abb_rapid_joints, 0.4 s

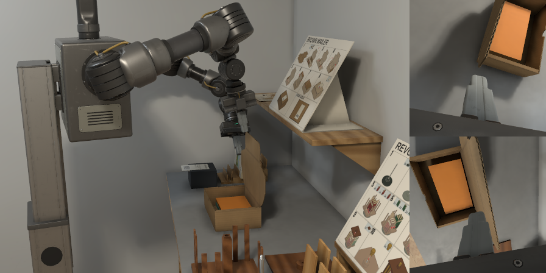R joints 110 -5 -113 87 -69 9 -79, 550 9 320, 20 -3 -98, 97 -16 20, 0. L joints 87 32 -116 70 -39 35 -135, 609 209 181, -5 -58 -82, -100 7 2, 0. Torso joints 850. Base. Camera -111 -1597 711, 30 93 -23, 95 -31 -3
T_ROB_R: MoveAbsJ [110.0,-4.8,-112.6,87.4,-68.6,9.5,-78.8], vmax, fine, tool0;
T_ROB_R: g_MoveTo 0.0;
T_ROB_L: MoveAbsJ [87.0,32.4,-116.3,69.8,-39.4,34.9,-135.5], vmax, fine, tool0;
T_ROB_L: g_MoveTo 0.0;
Set_torso [850.2];
Set_base [0.0,0.0,0.0];

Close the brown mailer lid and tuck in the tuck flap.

T_ROB_R: MoveAbsJ [109.9,-4.9,-112.6,87.2,-68.4,9.2,-78.8], vmax, fine, tool0;
T_ROB_R: g_MoveTo 0.2;
T_ROB_L: MoveAbsJ [86.8,32.0,-116.1,69.3,-39.3,34.7,-134.9], vmax, fine, tool0;
